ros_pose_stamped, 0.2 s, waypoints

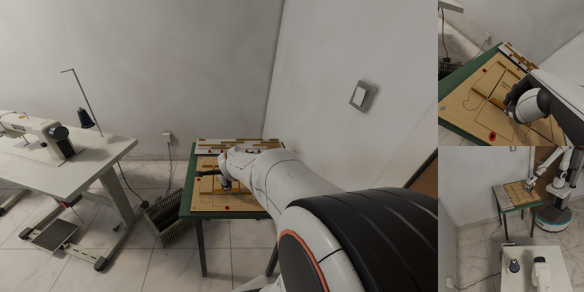R 501 -118 862, -1 -4 -100, 92 -39 0, 0, tips 21 58 176, 34 75 178, 9 76 177, -14 60 79, -31 60 72. Base. Head -23 36. Camera 21 122 1473, 75 -32 -59, -39 -92 0
pose: {position: {x: 0.5014, y: -0.1182, z: 0.8617}, orientation: {x: 0.832, y: 0.554, z: -0.016, w: 0.011}}
gripper: {position: 0.0000}
thumb: {thumb_x: 0.0215, thumb_y: 0.0578, thumb_z: 0.1760}
index: {index_x: 0.0339, index_y: 0.0754, index_z: 0.1781}
middle: {middle_x: 0.0092, middle_y: 0.0759, middle_z: 0.1772}
ring: {ring_x: -0.0144, ring_y: 0.0602, ring_z: 0.0795}
little: {little_x: -0.0313, little_y: 0.0598, little_z: 0.0723}
base: {forward: 0.0000, left: 0.0000, turn_left: 0.000}
head: {pan: -0.400, tilt: 0.627}

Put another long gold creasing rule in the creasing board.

pose: {position: {x: 0.5018, y: -0.1193, z: 0.8574}, orientation: {x: 0.832, y: 0.554, z: -0.016, w: 0.011}}
thumb: {thumb_x: 0.0234, thumb_y: 0.0758, thumb_z: 0.1701}
index: {index_x: 0.0320, index_y: 0.0675, index_z: 0.1748}
middle: {middle_x: 0.0084, middle_y: 0.0681, middle_z: 0.1734}
ring: {ring_x: -0.0147, ring_y: 0.0606, ring_z: 0.0790}
little: {little_x: -0.0308, little_y: 0.0597, little_z: 0.0723}
